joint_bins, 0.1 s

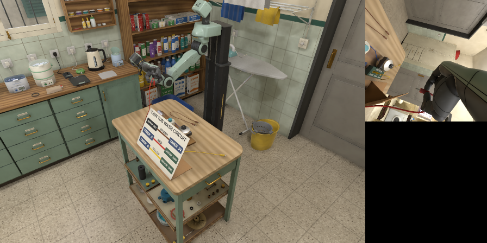R joints -8 54 88 87 -108 -113, 628 326 378, 34 86 -38, -92 39 6, 0, tips 18 42 129, 25 65 132, 8 55 75, -14 52 67. Torso joints 566. Base. Camera 1125 1675 1077, -38 -72 -58, -88 47 -1

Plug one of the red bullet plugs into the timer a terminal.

128 135 125 130 128 133 1 128 128 128 128 128 128 128 128 128 128 128 128 128 128 128 128
